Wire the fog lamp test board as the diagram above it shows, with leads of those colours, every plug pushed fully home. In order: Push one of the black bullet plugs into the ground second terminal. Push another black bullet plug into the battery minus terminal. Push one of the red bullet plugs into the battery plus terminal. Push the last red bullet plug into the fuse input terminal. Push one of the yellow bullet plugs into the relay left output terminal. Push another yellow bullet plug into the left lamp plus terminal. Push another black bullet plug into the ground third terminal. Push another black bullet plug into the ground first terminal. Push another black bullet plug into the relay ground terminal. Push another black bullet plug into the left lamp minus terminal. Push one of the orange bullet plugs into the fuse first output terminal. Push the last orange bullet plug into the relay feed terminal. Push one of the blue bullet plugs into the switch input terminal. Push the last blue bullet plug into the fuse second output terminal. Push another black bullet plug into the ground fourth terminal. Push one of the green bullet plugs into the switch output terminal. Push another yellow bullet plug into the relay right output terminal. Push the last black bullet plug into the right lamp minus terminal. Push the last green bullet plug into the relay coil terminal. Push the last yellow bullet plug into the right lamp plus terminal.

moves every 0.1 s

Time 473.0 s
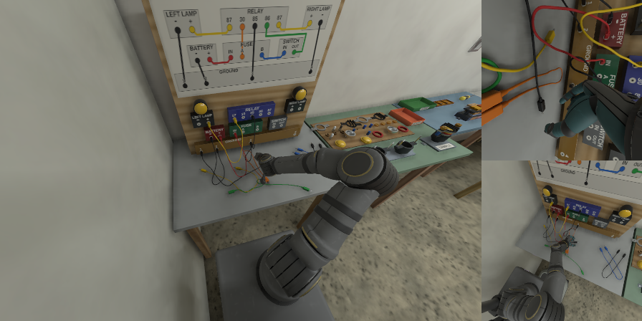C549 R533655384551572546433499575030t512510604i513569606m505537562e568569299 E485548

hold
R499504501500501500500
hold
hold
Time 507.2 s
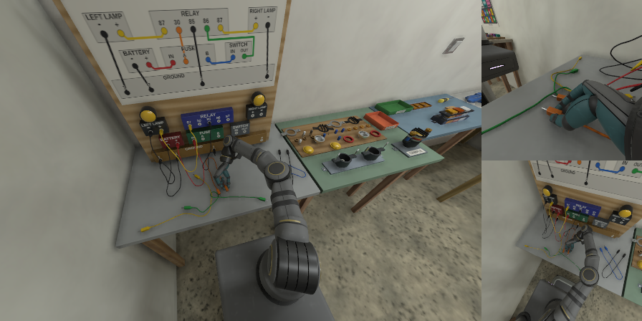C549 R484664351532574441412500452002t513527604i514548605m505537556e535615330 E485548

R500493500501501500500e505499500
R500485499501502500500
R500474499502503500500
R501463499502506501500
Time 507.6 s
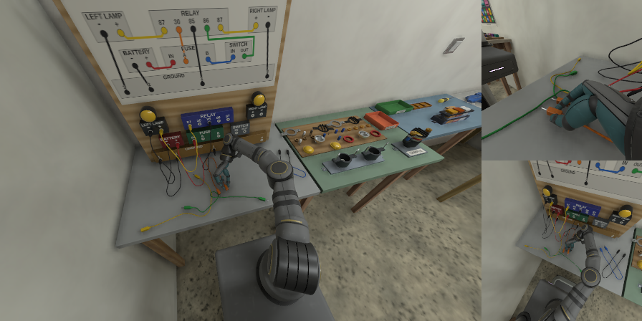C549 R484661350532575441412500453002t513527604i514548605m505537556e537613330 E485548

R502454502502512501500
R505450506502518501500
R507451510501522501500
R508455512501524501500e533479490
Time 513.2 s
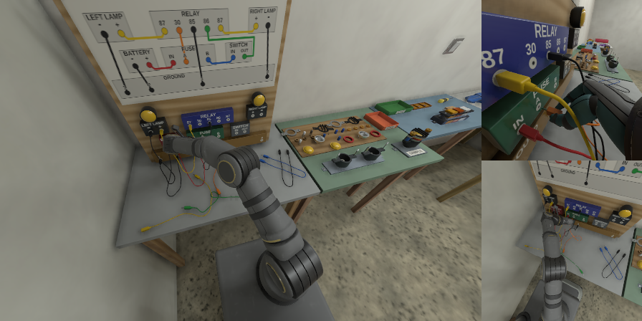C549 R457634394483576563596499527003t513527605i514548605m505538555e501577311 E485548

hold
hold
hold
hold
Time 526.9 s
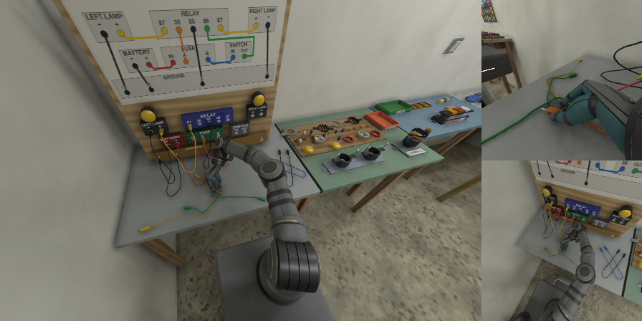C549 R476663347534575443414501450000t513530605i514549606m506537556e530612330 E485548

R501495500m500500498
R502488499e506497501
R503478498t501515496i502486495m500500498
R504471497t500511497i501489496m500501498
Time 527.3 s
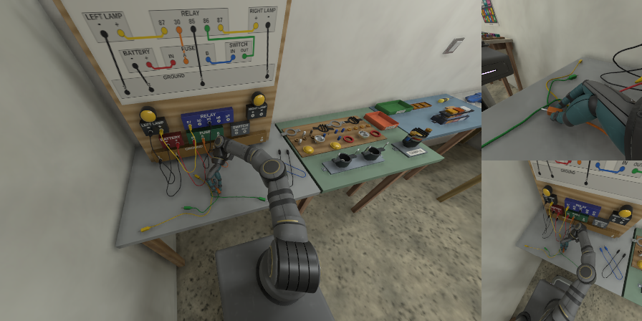C549 R476661346534574443414501450000t513530605i514549606m506537554e531611330 E485548

R504470497t500510497i501491497m500501500
R504474498m500500501
R502483498499500501500
Rt501509497i501490497m500500501
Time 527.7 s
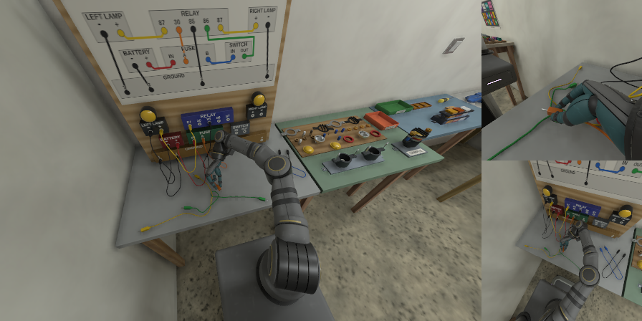C549 R477653346534575443414501450001t512530605i513550606m506537554e534607330 E485548

hold
R501499500
hold
hold
R503494503501503500500
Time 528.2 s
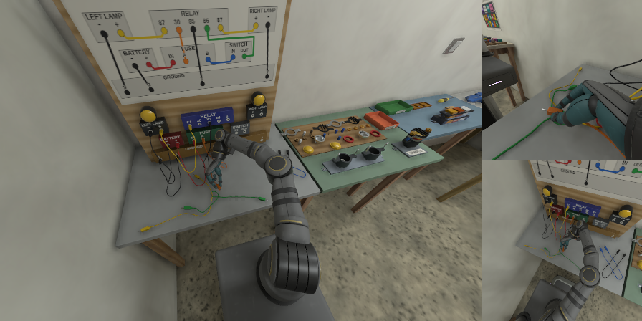C549 R477652345534574442414500450001t512530605i513550606m506538555e534607330 E485548

R505488506502506501500
R509478512504511502500
R513470516506516502500
R516462520508520503500
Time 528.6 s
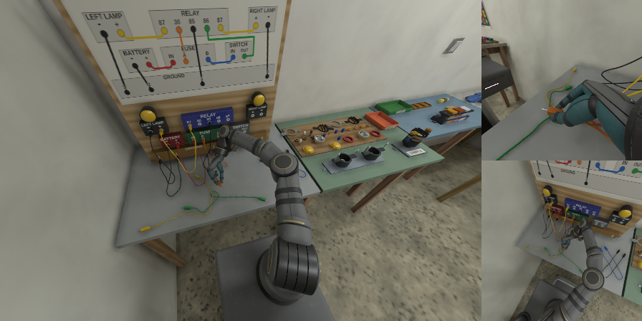C549 R479646348527577442409500458001t512530605i513550606m506538555e539603329 E485548

R517458521508522503500e537475489
R517456522509523503500e535475487
R516457522508524502500
R514460521508524501500
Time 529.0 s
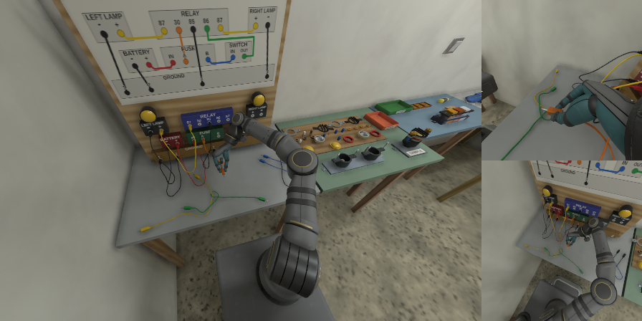C549 R484633355511583445402500482001t512530605i513550606m506538555e550595325 E485548

R511464520508525501500
R508468518507525500500
R505472517507525500500
R502475516506525500500
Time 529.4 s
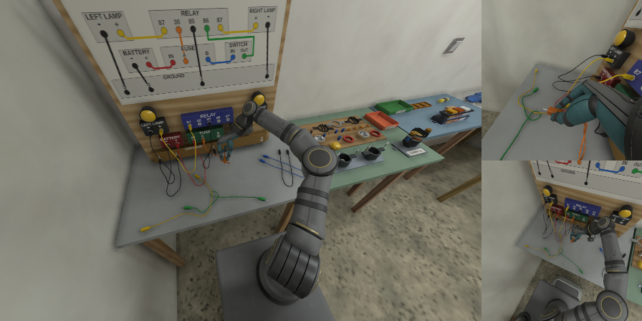C549 R486623362496587451400500509001t512530605i513550606m506538555e558587320 E485548

R500478515506525499500
R498480514505525499500
R496482513505525499500e510479482
R494485512504525499500e507479482
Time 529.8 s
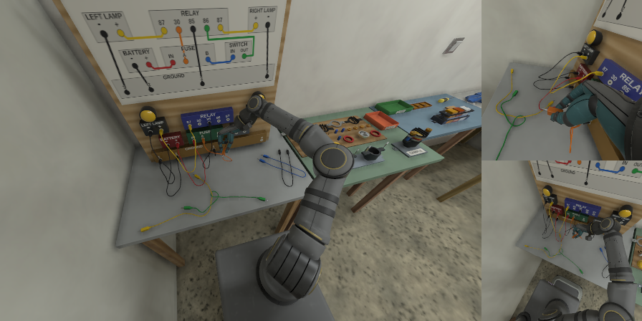C549 R485616366485590459407500536001t512530605i513550606m506538555e562579314 E485548

R493487511504525498500e504478482
R491488511504526498500
R490489510504526498500
R490491510503526498500
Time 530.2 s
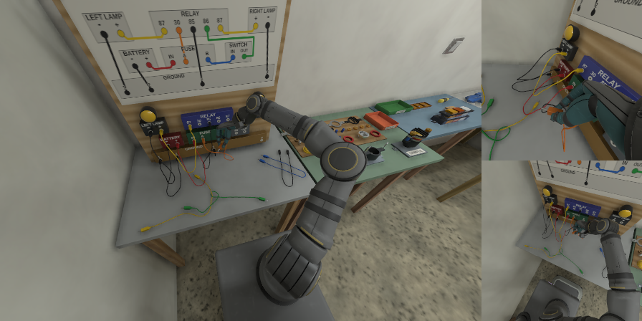C549 R482612370477592469420500560001t512530605i513550606m506538555e562572308 E485548

R489492510503525498500
R489493509502525498500
R488493509502526498500
R488493508501526499500
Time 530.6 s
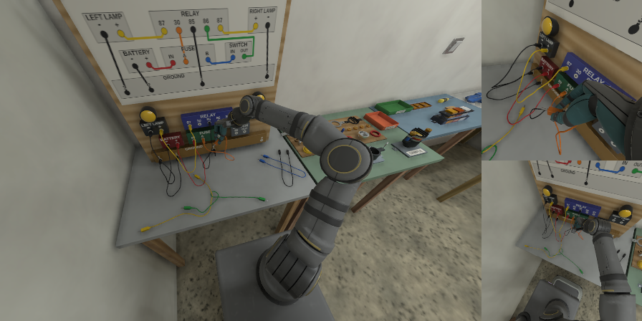C549 R479610373472593477437500578001t512530605i513550606m506538555e557563302 E485548

R489493508501526499500
R489494507501526500500
R490494507501526500500
R490495506500526500500
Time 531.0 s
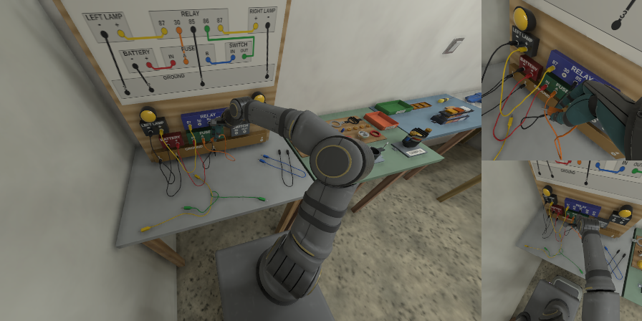C549 R475609376467594488465500594001t512530605i513550606m506538555e547555295 E485548

R490495506500526501500
R490495506500526502500
R491495505500526502500
R492495505501526503500
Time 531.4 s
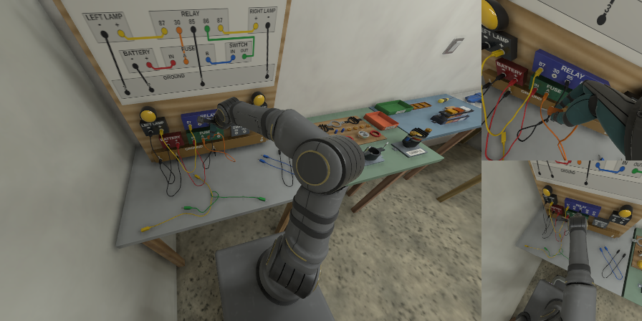C549 R471607378464593497493500600001t512530605i513550606m506538555e537551290 E485548

R492496504501525504500
R492497504501525504500
R492498503501525505500
R493498503501526505500
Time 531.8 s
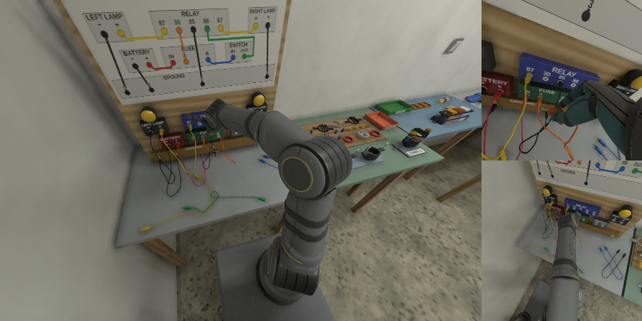C549 R469606380461592507517500599001t512530605i513550606m506538555e531550288 E485548

R493498502502526506500
R494499502503526506500
R493500501503525506500
R493500501504525506500
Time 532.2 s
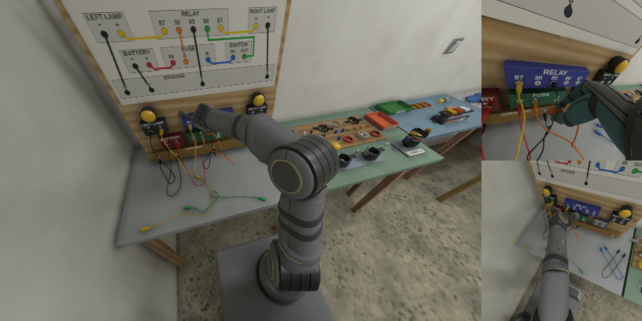C549 R466606381459589521546500589001t512530605i513550606m506538555e526550288 E485548

R493500501504525506500
R493500502505525506500
R493501502505525506500e487509514
R493501503506525505500
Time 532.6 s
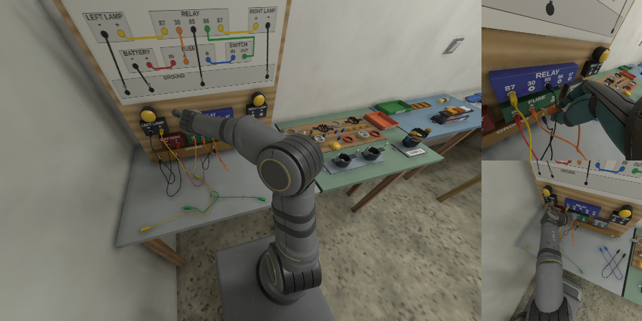C549 R464606382461585536569500573001t512530605i513550606m506538555e522552291 E485548

R492502504506525505500
R492502505506525504500
R491503507506525504500
R490505511506525503500
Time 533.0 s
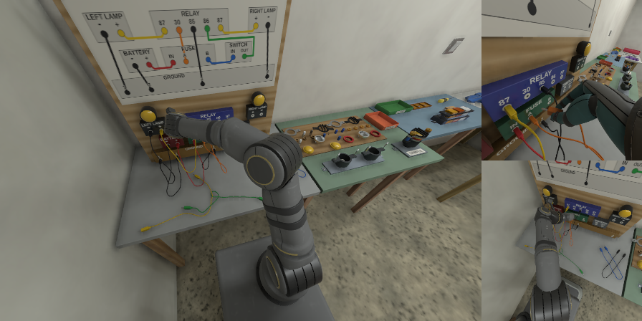C549 R462606383469580551586500551001t512530605i513550606m506538555e516557297 E485548

R489507517506524503500
R490510522504519502500i502489496m500500501
R491511525502513501500t500511497i502488496
R494510523501508500500t500513496i502487495m500500499
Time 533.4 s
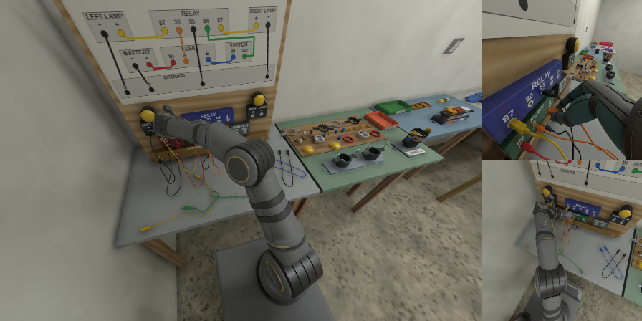C549 R459609390480577561595500531001t512530605i513549606m506538555e506566305 E485548

R496507518t501514496i502486495m500500498
R498505511t502515495i503485495
R500502506500501500500t502511497i502489497
Rt501509497i501491497
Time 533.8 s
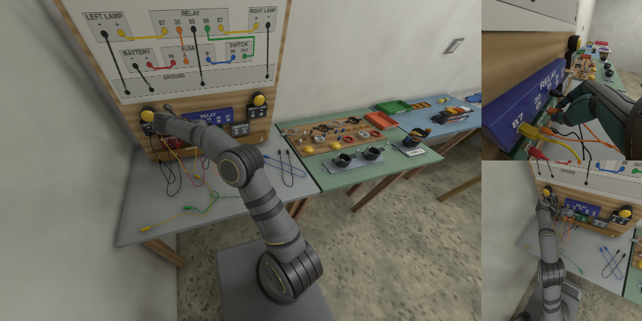C549 R457611394483577562596500527001t512530605i514549606m506538554e502572308 E485548

R501499501m500500501
hold
Rt502510497
hold
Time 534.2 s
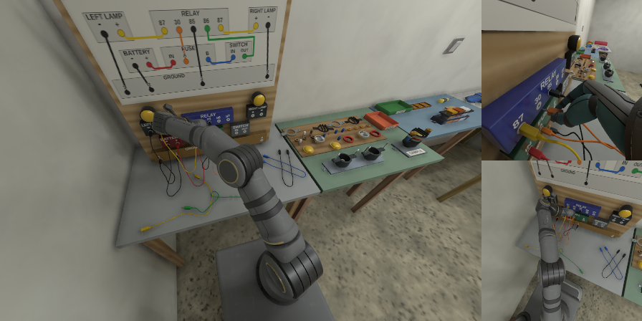C549 R457611394483577562596500527001t512529605i513549606m506538554e502573308 E485548

hold
hold
hold
hold
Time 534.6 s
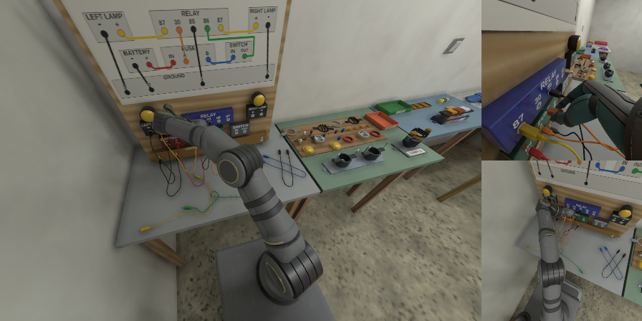C549 R457611394483577562596500527001t512529605i513549606m506538554e502573308 E485548

hold
R502499502
R503498504
R503498506
R502499507
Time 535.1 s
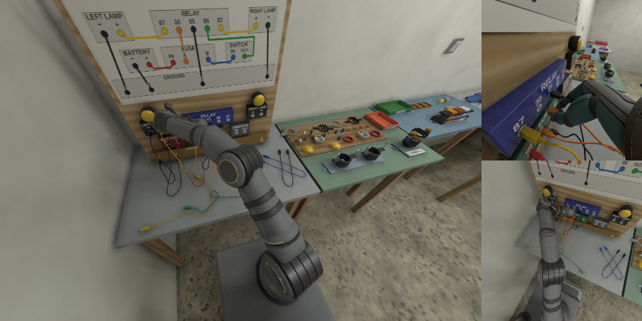C549 R458611396483577562596500527001t512529605i513549606m506538554e502573308 E485548

R500499507
R498500506
R498500506
R498500504
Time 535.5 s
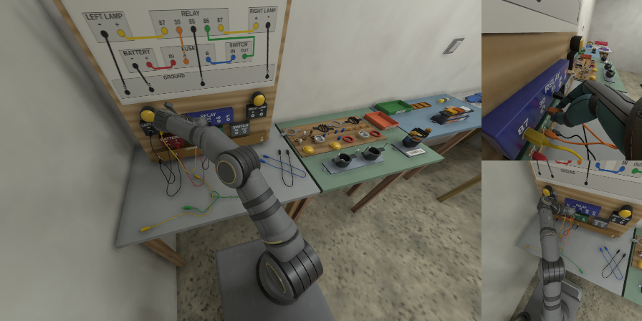C549 R457611397483577561596500527001t512530605i513549606m506538554e501575309 E485548

hold
Rt502511497i502489496
R501500500t502513497i502487496
Rm500500499
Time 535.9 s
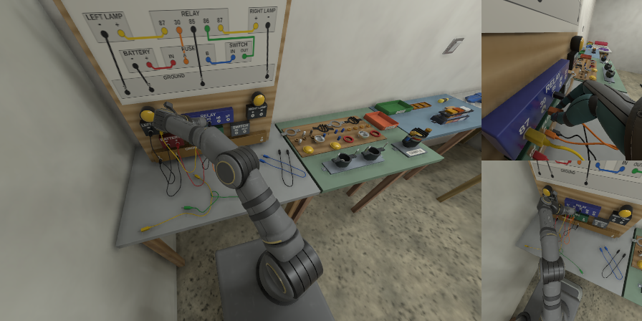C549 R457611398483577562596500527001t512530605i513550606m506538554e500576309 E485548

hold
Rt502512496
hold
R501499501
R501499499t502509498i502490497
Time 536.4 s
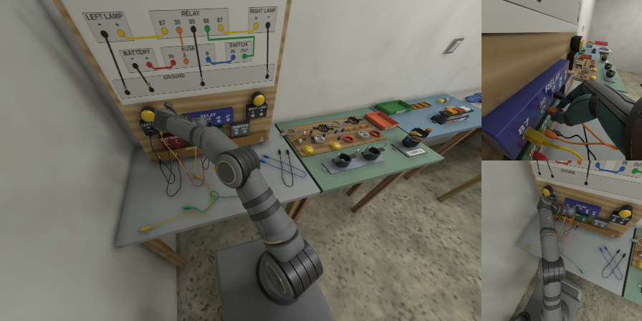C549 R457611397483577562596500527001t512530605i513550606m506538554e500575309 E485548

R503499493m500500501
R504500490
Rt501510497
hold
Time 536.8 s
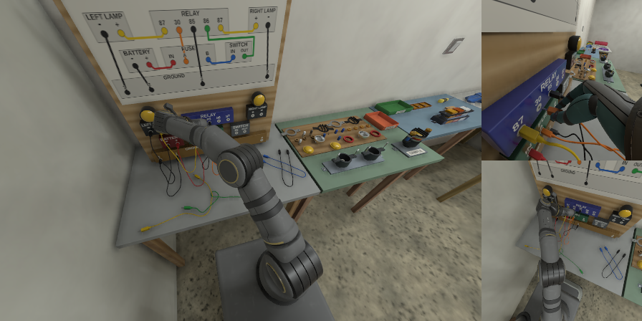C549 R458611395483577562596500527001t513530606i514550606m506538554e502572308 E485548

hold
hold
hold
hold
hold
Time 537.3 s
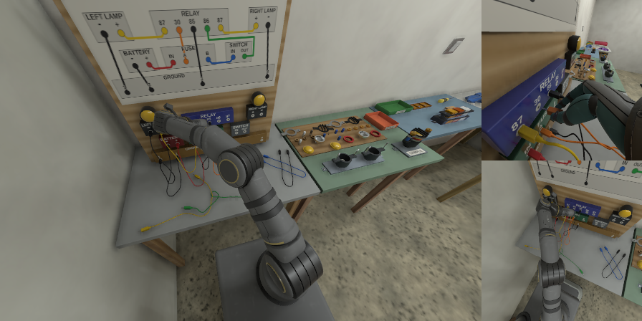C549 R458611395483577562596500527001t513530606i514550606m506538554e502572308 E485548

R500499502
R500499503
R500500505
R500500506
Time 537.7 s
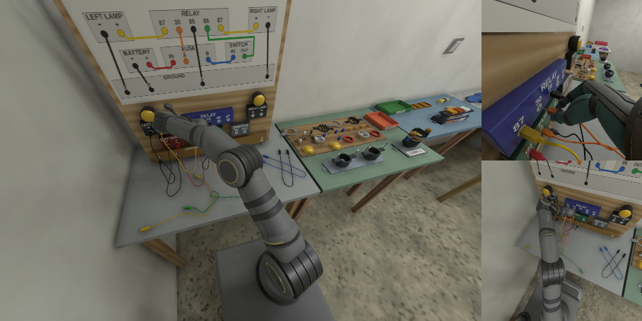C549 R458611395483577562596500527001t513530606i514550606m506538554e502573308 E485548

R499500507
R498500507
R498499505
hold
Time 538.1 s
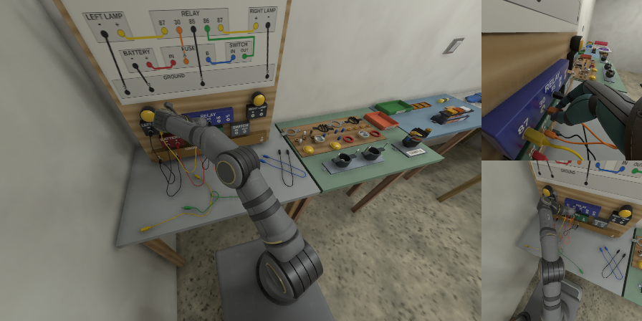C549 R457611397483577561596500527001t512530606i514550607m506538554e500575309 E485548

R501500500t502510497i502488496m500500501
Rt502511497m499500500
R501500500i501488496m500500499
hold
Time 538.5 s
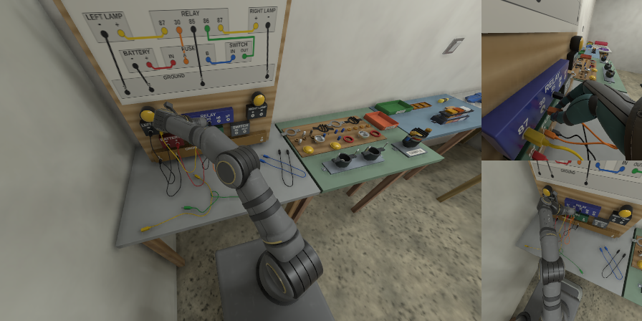C549 R457611397483577562596500527001t512530606i514549606m505538555e500575309 E485548

hold
hold
Rt502510497i502490497
Rm500500501
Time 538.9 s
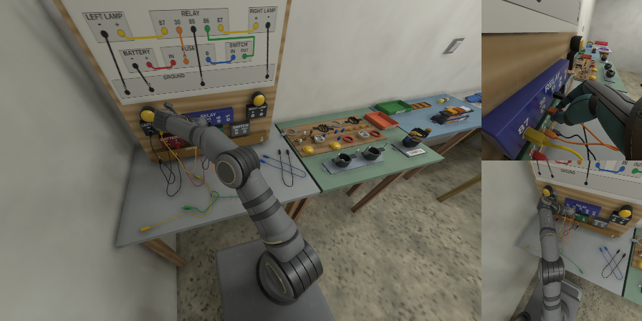C549 R457611397483577562596500527001t512530606i513549606m506538554e500575309 E485548

hold
Rt501510497
R499500503t502515495i502485494
R498501506t502517494i503482493m500500499
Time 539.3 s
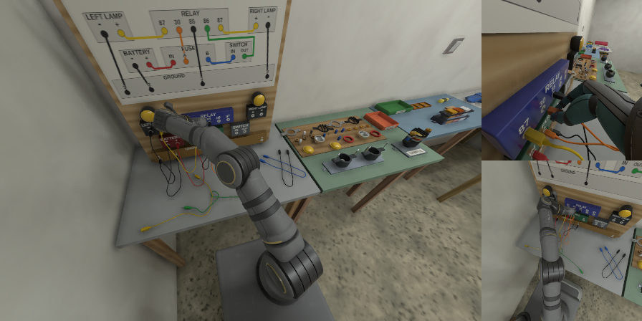C549 R457611397483577562596500527001t512530606i513549606m506538555e500575309 E485548

R497502508t502518493i503481492
R496502510t503521492i502478491
R495502510t504524490i500475488m500500499
R495501509t506526489i501472486
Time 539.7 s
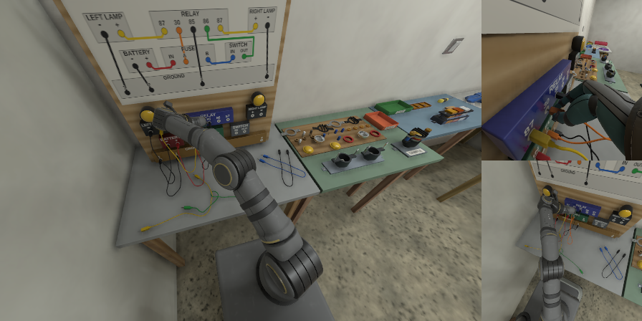C549 R456611400483577562596500526000t509532605i514549606m506538553e498578310 E485548

R495502509t508528487i504470484
R495503509t510531485i506468482
R494503509
R493504509t508531484
